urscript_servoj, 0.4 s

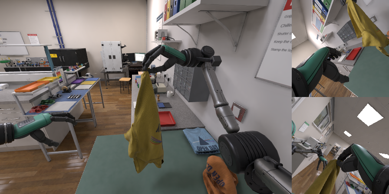R joints 66 12 -9 68 110 -93 -46, 494 -53 1460, -12 78 -61, -9 61 79, 0, tips 17 45 121, 18 60 127, 4 58 126, -13 51 121, -28 53 110. L joints 4 40 18 114 89 -65 -37, 471 274 1233, 41 -40 -82, -59 57 -57, 80, tips 15 1 125, 21 -94 125, 4 -94 125, -13 -95 122, -27 -92 108. Torso joints 456. Base. Head -5 25. Camera 92 -8 1548, 90 -8 -42, -9 -100 0
servoj([1.1600, 0.2156, -0.1580, 1.1937, 1.9232, -1.6296, -0.8079]) # right
rq_move(255) # right
set_thumb([0.017, 0.045, 0.121]) # right
set_index([0.018, 0.060, 0.127]) # right
set_middle([0.004, 0.058, 0.126]) # right
set_ring([-0.013, 0.051, 0.121]) # right
set_little([-0.028, 0.053, 0.110]) # right
servoj([0.0771, 0.7025, 0.3145, 1.9882, 1.5483, -1.1321, -0.6488]) # left
rq_move(43) # left
set_thumb([0.015, 0.001, 0.125]) # left
set_index([0.021, -0.094, 0.125]) # left
set_middle([0.004, -0.094, 0.125]) # left
set_ring([-0.013, -0.095, 0.122]) # left
set_little([-0.027, -0.092, 0.108]) # left
set_torso([0.456])
set_base([0.000, 0.000, 0.0000])
set_head([-0.0864, 0.4359])

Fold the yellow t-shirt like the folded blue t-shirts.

servoj([1.1103, 0.2228, -0.1500, 1.2992, 1.9263, -1.6076, -0.7563]) # right
set_thumb([0.019, 0.067, 0.111]) # right
set_index([0.020, 0.039, 0.118]) # right
set_middle([0.004, 0.050, 0.121]) # right
set_little([-0.027, 0.053, 0.110]) # right
servoj([0.2913, 0.7016, 0.1004, 1.8555, 1.5540, -1.1529, -0.6887]) # left
rq_move(66) # left
set_thumb([0.015, -0.003, 0.125]) # left
set_index([0.021, -0.090, 0.125]) # left
set_middle([0.004, -0.090, 0.125]) # left
set_ring([-0.013, -0.090, 0.122]) # left
set_little([-0.028, -0.091, 0.108]) # left
set_base([0.000, 0.000, -0.0004])
set_head([-0.0868, 0.4377])
